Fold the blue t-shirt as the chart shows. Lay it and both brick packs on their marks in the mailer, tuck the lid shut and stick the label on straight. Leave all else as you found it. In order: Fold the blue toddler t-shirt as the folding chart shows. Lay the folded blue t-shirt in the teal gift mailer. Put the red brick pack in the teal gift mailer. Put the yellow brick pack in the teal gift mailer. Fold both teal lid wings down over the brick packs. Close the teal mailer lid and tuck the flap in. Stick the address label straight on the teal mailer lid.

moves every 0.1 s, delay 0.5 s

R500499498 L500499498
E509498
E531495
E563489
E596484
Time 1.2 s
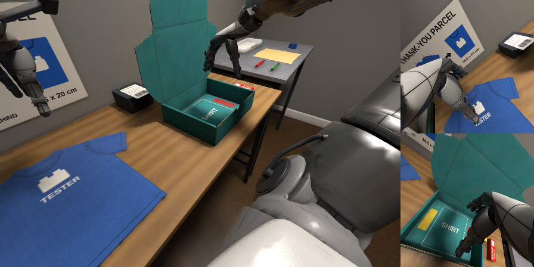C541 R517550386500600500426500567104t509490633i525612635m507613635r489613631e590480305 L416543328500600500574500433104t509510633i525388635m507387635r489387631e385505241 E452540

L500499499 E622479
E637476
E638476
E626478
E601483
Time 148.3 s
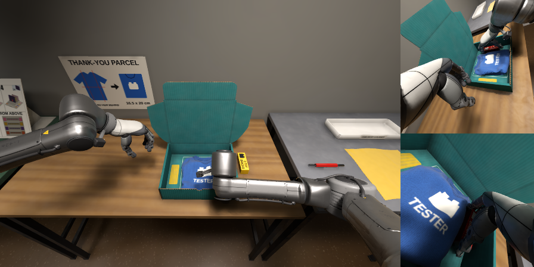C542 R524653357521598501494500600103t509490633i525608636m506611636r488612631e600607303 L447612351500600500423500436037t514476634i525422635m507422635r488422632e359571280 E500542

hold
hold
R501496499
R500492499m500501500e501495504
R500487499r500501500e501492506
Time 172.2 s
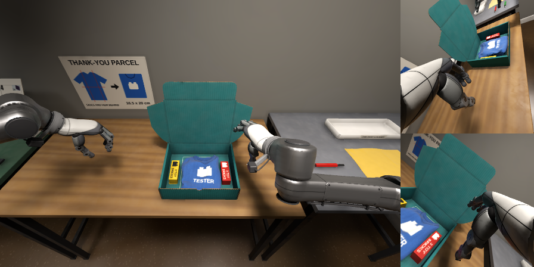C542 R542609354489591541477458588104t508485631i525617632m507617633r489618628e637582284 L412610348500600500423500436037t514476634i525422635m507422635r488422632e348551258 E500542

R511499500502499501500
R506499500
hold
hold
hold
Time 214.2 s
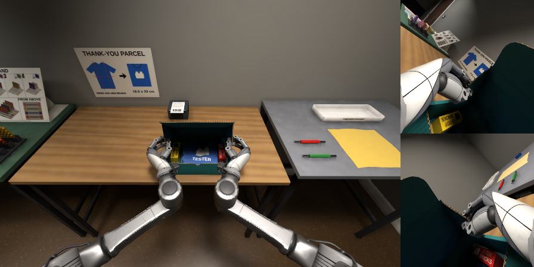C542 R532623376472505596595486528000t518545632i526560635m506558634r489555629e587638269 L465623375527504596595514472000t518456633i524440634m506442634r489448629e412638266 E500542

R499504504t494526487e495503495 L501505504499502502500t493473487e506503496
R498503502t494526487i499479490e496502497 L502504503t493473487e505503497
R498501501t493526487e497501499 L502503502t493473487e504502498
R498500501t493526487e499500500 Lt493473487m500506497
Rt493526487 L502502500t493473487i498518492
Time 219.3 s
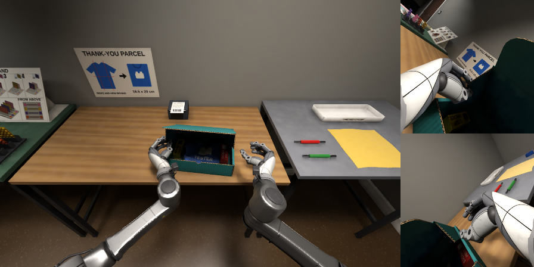C542 R547620360456528586588491547032t515526634i525575636m506575636r489575631e605636249 L465628379531506595594515469000t517456633i529442634m507443634r489448629e417641262 E500542

R505494501496499500500t500499500i500501500m500501500r500501500 Lt496471486
R508491502495497499500i500502500 Lt496471486
R511488503493496498500i500501500e520485513 Lt496471486i496517492
R513486504490495498500t500498500i500502500m500502500r500502500e524480518 Lt496471485
R513484505489494498500t500499500i500501500m500501500r500501500e525478520 Lt496471485
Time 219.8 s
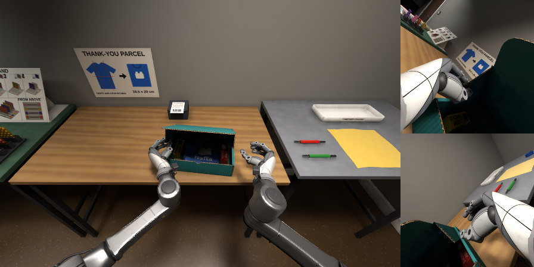C542 R547619360456529585588492548032t515526634i525575636m506575636r489575631e605636249 L465628379531506595594516468000t518456633i522441634m506443634r489448629e416641262 E500542

R511484505489494497500t500497500i500503500m500503500r500503500e524476521 Lt497470485
R509483505489493496500t500499500i500501500m500501500r500501500 Lt497470485
R508482505489493496500t499497500i500503500m500503500r500503500 Lt497471486
R506482505490493496500t500499500i500501500m500501500r500501500 Lt497471486
R503482505490493496500t499496500i500503500m500503500r500503500 Lt497471485
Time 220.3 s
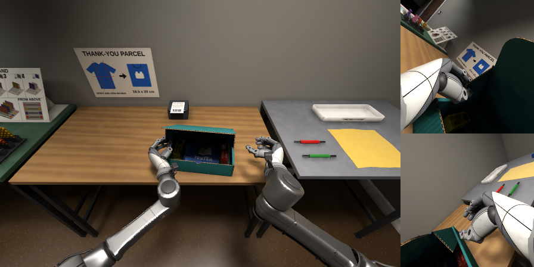C542 R553614363450542576583498556036t514525634i525577636m506577636r489577631e616628256 L465628379531506595594515469000t518456633i526442634m507443634r489448629e416641262 E500542

R501482505490493496500t500499500i500500499m500501500r500501500 Lt497470485m499504498
R499481505490493496500t499496500i500503500m500503500r500503500e512468526 Lt497470485i495518491
R498480506490493496500t500499500i500501500m500501500r500501500 Lt497470485
R496479506490492496500t499496500i500504500m500504500r500504500 Lt497471485m500504498
R494479506490492496500t500499500i500501500m500501500r500501500 Lt497471485
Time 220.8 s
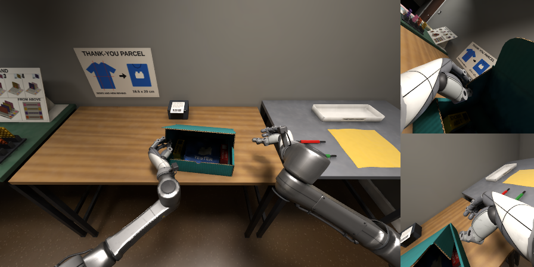C542 R557606365445559559575504566042t514522634i525580636m506580636r489580631e626613268 L465628379531506595594515469000t518456633i526442634m507443634r489448629e416641262 E500542

R493478506491492495500t499496500i500504500m500504500r500504500 Lt498470485
R492478506491492495500t500499500i500501500m500501500r500501500 Lt498470485
R490480505491492495500t499496500i500504500m500504500r500504500 Lt498470485
R489482505491491495500t500499500i500501500m500501500r500501500 Lt498470485
R488483505492491494500t499496500i500504500m500504500r500504500 Lt498470486
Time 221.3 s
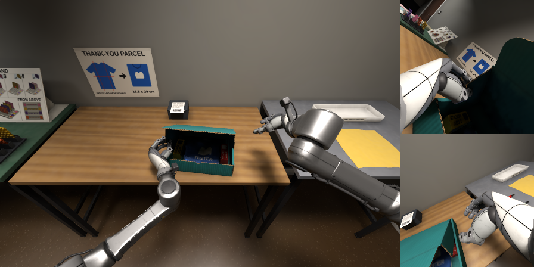C542 R555596368442572538566513574049t513518634i525583635m506584636r489584631e631597282 L465628379531506595594515469000t518456633i527442634m506443634r489448629e416641262 E500542

R487485505493491494500t500499500i500501500m500501500r500501500 Lt498470486
R487489505494491493500t499496500i500504500m500504500r500504500 Lt498470486i494519491
R486492505495490493500t500499500i500501500m500501500r500501500 Lt498470485
R482494505495490493500t499496500i500504500m500504500r500504500 Lt499469485
R478495505496490492500t500499500i500501500m500501500r500501500 Lt499470485
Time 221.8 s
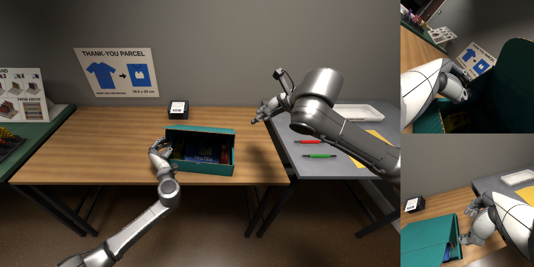C542 R550587371446582516554520582056t513515634i525587635m506587636r488587631e628582296 L465628379531506595594515469000t518456633i527442634m506443634r489448629e416641262 E500542

R474495505496489491500t499496500i500504500m500504500r500504500 Lt499470485
R472495504496489491500t500498500i500502500m500502500r500502500 Lt499470485i496520490
R470496504497489492500t499496500i500504500m500504500r500504500e473485523 Lt499470485
R468496504497490492500t500498500i500502500m500502500r500502500e475480521 Lt499470485
R468496503498491493500t499496500i500504500m500503500r500503500e474478520 Lt499470485
